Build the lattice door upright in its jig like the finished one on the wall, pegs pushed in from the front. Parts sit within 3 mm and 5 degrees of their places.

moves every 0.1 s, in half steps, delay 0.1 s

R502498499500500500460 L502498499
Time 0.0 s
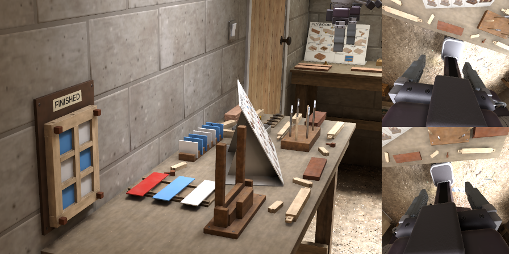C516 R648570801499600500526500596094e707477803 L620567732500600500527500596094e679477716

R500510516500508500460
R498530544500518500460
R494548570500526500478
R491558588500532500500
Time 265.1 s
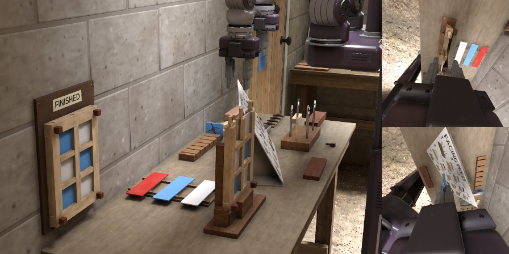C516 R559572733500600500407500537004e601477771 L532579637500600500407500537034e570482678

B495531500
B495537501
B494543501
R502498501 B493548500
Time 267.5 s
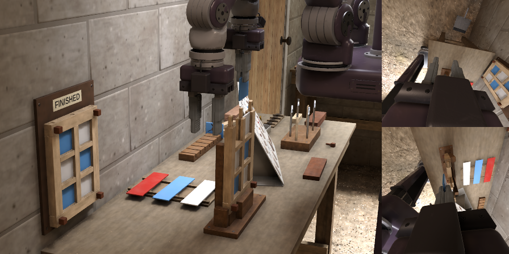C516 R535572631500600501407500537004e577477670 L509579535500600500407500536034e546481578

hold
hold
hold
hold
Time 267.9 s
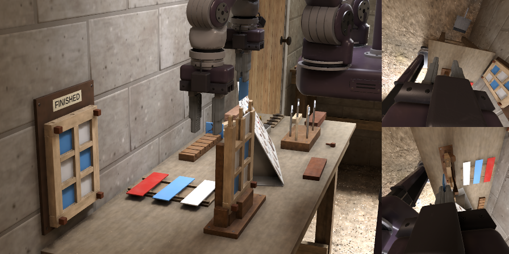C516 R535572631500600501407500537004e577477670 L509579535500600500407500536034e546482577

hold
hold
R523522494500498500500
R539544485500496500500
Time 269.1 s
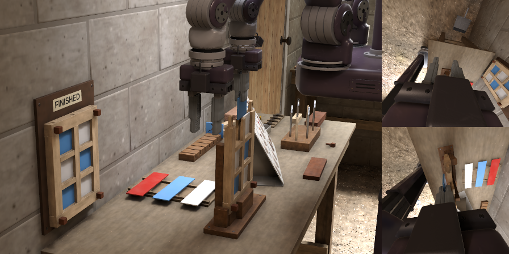C516 R534585631501600500407501537004e573483667 L509579535500600500407500536034e546482578

hold
hold
R493502506501500502500
R486506510
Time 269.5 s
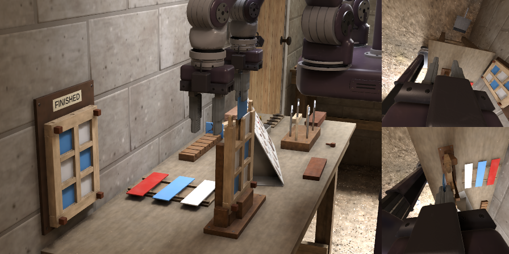C516 R534585631500600501407500537004e573483667 L509579535500600500407500536034e546482577

R486506508
R489506507
R495510505
R499514502
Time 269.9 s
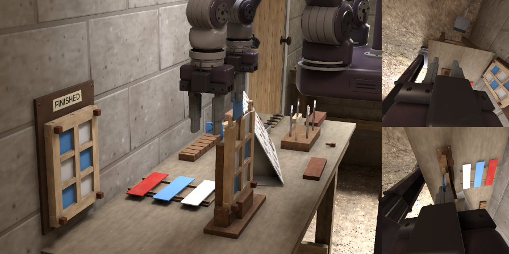C516 R531587632500600501407500537004e571485667 L509579535500600500407500536034e546482577

R502516501
R502516501499498502500
R502510501
R503502503500500500500
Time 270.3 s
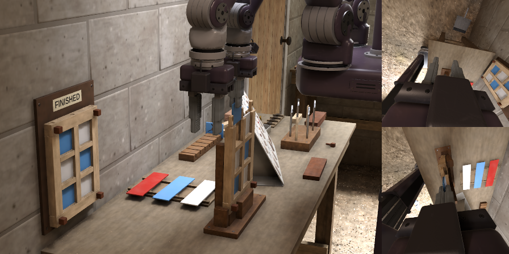C516 R531590632499600501407499536004e570487666 L509579535500600500407500536034e546482577

hold
R502498501
R502506501
R502540501
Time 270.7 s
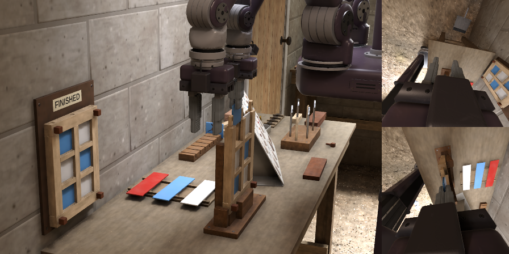C516 R531591632499600501407499536004e570487666 L509579535500600500407500536034e546482577

R503572503
R503564503
R503536503
R503512503
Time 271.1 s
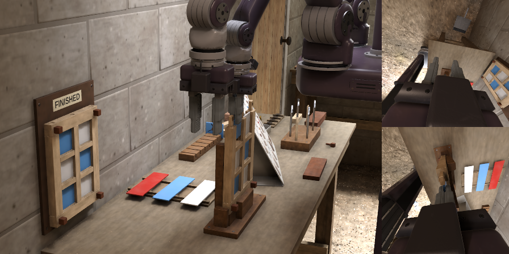C516 R531602632500600501407499536004e566494663 L509579535500600500407500536034e546482577

R503504503
hold
hold
R502498501500500500515
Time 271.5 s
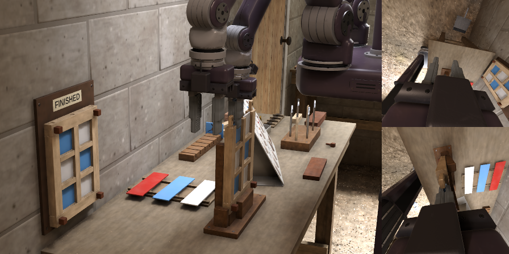C516 R531604633499600501407499536004e566495663 L509579535500600500407500536034e546482578

hold
hold
hold
hold
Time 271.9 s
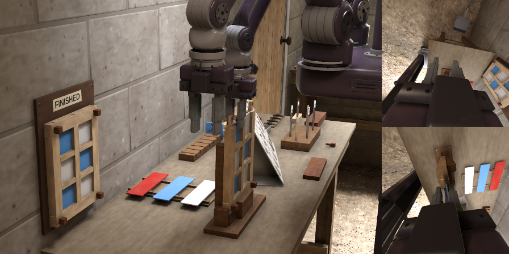C516 R531604633499600501407499536019e566495663 L509579535500600500407500536034e546482577

hold
R502472501 L502498501500500500506
R502442499500500500511
R502420499
R502412501
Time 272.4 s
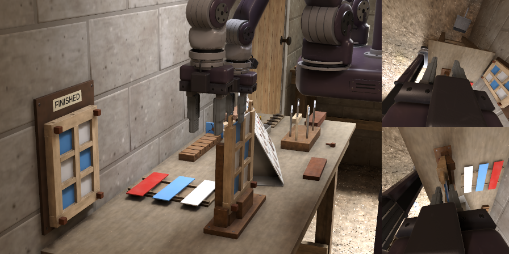C516 R531598632499600501407499536030e568491664 L509579535500600500407500536040e546482577

R502416501
R501428502
R501456502
hold
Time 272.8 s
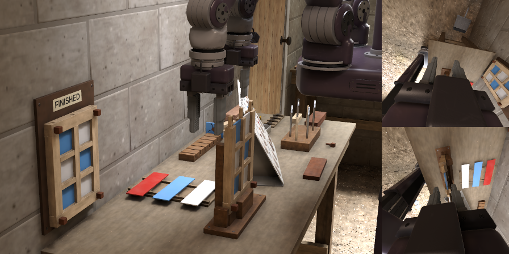C516 R531581632499600500407499536030e573482668 L509579535500600500407500536040e546482577

hold
R502500501
hold
B501496500
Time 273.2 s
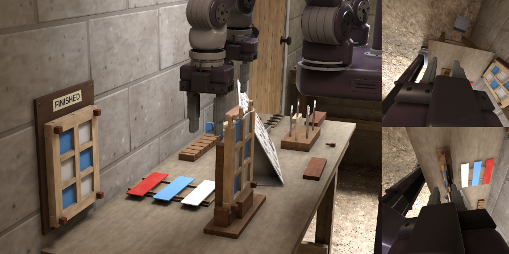C516 R531579632499600501407499536030e573481669 L509579535500600500407500536040e546482577

B503489500
B505480500
B507472500
B508464500
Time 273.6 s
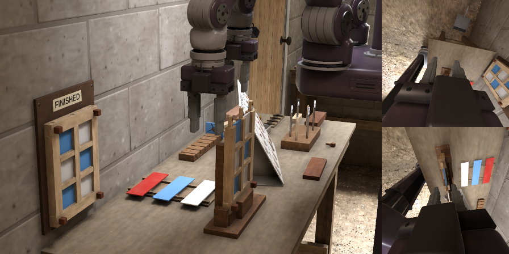C516 R531579636499600501407499536030e574481673 L509580538500600501407500536040e547481582

B510458500
B512451500
B514446500
B515440500
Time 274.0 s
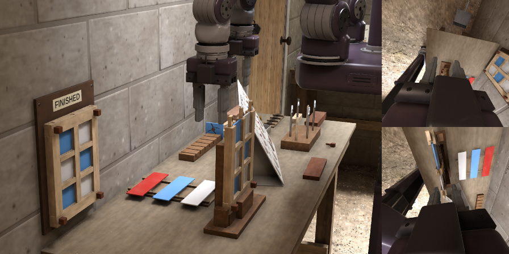C516 R534579655499600501407499536030e576481691 L512579557500600500407500536040e549481600

B515437500
B516433500
B517432500
B517431500
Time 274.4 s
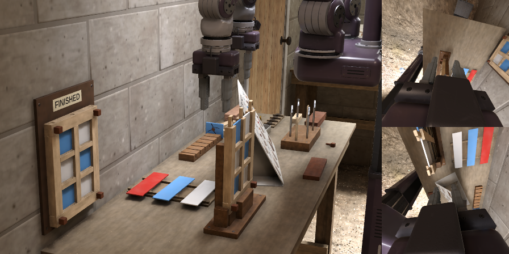C516 R538579682499600501407499536030e580481719 L516579584500600500407500536040e553482627

B517431500
B517431500
B516434500
B515436500
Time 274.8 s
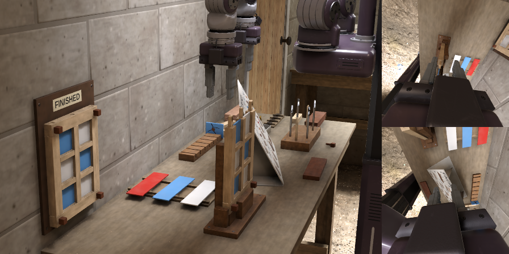C516 R542579713499600501407499536030e584481749 L520579615500600500407500536040e557482658

B515441500
B514445500
B512450500
B510456500
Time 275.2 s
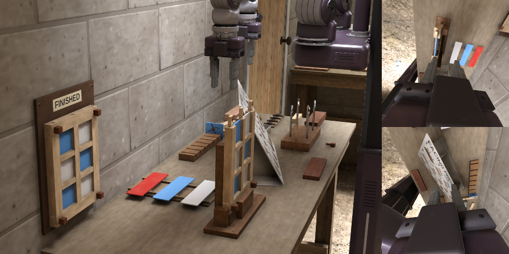C516 R546579740499600501407499536030e588481775 L524579642500600500407500536040e561482684

B509464500
B508470500
B505478500
B503486500
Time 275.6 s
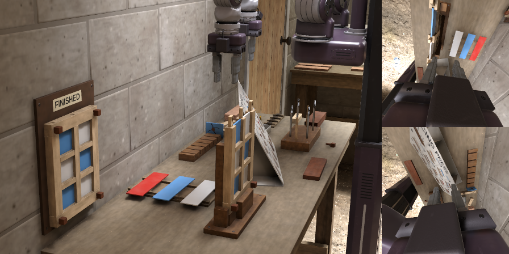C516 R548579756499600501407499536030e590481792 L526579658500600500407500536040e563482701

hold
hold
hold
R504512538500502500500 L502510537500506500500 B500500500
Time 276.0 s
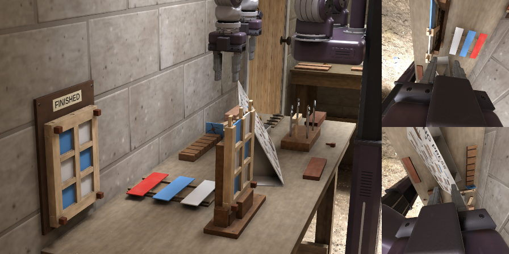C516 R548579760499600501407499536030e591481796 L526579662500600500407500536040e564482704

R507524585500504500500 L501518581500514500500
R510534618 L502522613498520501500
R510540628 L501526624500524500500
R510546626500500500500 L499532623500528500500
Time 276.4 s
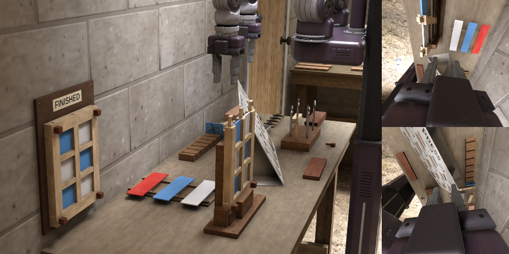C516 R549584774500600501407499538030e590478802 L526584675500600500410500544040e563479711

R509550622 L498538619502530499500
R508550620502498499500 L499536616502530501500
R511552623 L500536620502530501500
R513554623500498500500 L501532622502530499500
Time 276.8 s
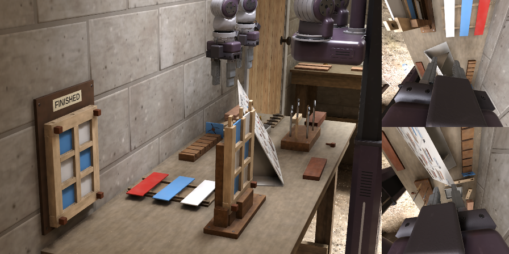C516 R551595800500600500407500537030e584479814 L526591701500600499422501562040e560477723

R513558623 L501532622502532499500
R513562621501498502500 L501532622502534501500
R513564617502496501500 L500534620502532501500
R515566616 L500534620502532499500
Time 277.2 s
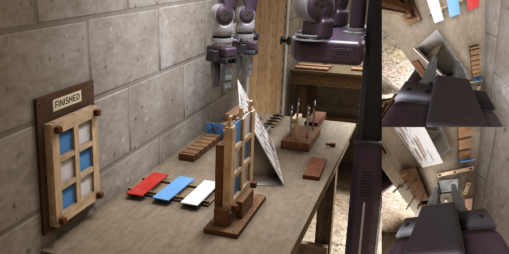C516 R553608826500600499407500536030e577485829 L526599727500600499438501579040e555479735

R515566614502498499500 L499534618502534499500
R513570617 L500534620502534501500
R513572617 L499534623502534501500
R514572612501500502500 L499534623502532501500
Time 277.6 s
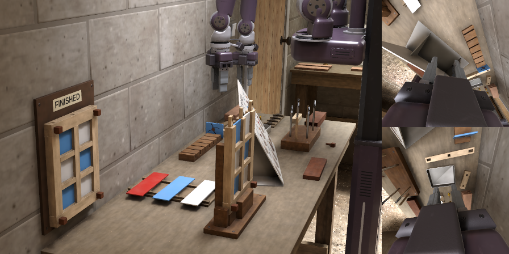C516 R556623851501600500406501535030e570498849 L525606752500600499459501591040e550484751

R512572611 L501536622502530501500
R512576611501502502500 L501536622502530499500
R509578609501504502500 L502536622504528499500
R509582601 L505540623504526501500
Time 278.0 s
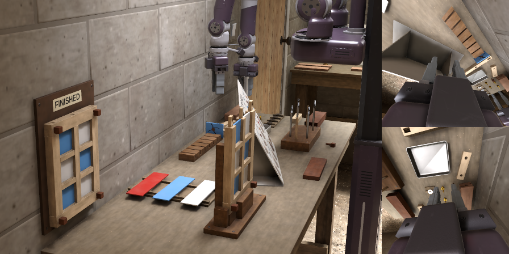C516 R559639875500600500406500535030e571513869 L525614778500600499481501598040e548491769

R509582587501502502500 L507542623502526501500
R508574558502502501500 L512546619502526499500
R504560528 L518550617502524499500
R500534506 L528554609504524499500
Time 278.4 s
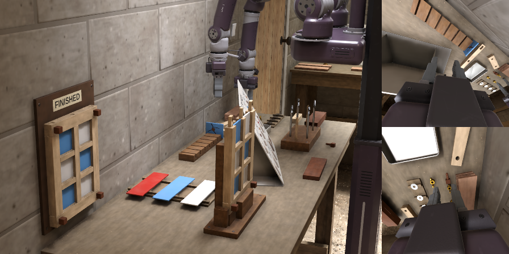C516 R562656893500600499407500537030e575531883 L527623804500600499500501600040e550502787

L538560600504526501500
L555568586502528501500
L565574571502528499500
R502498499500500500500 L565582555504524499500
